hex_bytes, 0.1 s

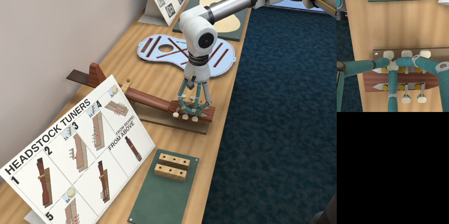R 89 715 755, 0 100 -1, -66 0 75, 13, tips 0 -13 199, 11 6 199, -11 6 199. Base. Camera 1668, 0 69 72, 100 0 0

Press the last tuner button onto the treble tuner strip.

6E38948118057F77ECFFF800800800800800800800800800800800800
